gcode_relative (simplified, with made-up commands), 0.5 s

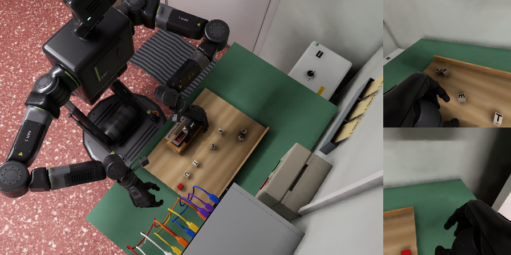R 518 -263 940, 31 43 -85, 81 -59 0, 19, tips 15 23 124, 15 71 126, 6 43 74, -10 40 66, -22 39 60. L 480 32 928, 31 -28 -91, -67 -74 0, 19, tips 15 -23 125, 15 -71 126, 6 -43 74, -10 -40 66, -21 -39 59. Base. Camera 724 -405 2246, -19 31 -93, 80 60 3

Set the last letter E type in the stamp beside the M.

T1 G91 G1 X0.0 Y0.0 Z0.0 A0.0 B0.0 C0.0 S19.3
T2 G91 G1 X26.3 Y3.8 Z-7.1 A2.0 B2.5 C20.4 S19.3
